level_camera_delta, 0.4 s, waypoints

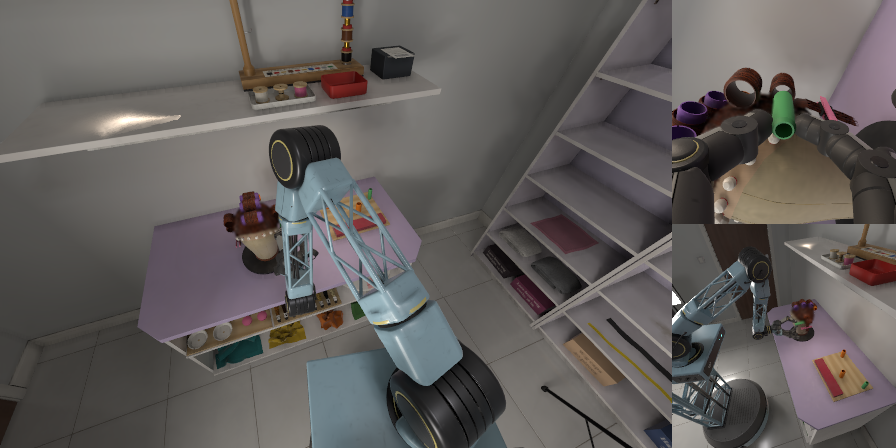R -194 742 610, -30 0 96, 31 95 10, 15, tips 0 -20 175, 30 95 176, 0 18 177, -30 94 176. Base. Camera 937, 0 74 67, 100 0 0

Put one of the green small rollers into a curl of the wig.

R493500508498502500486t500510497m500482493 B500500500
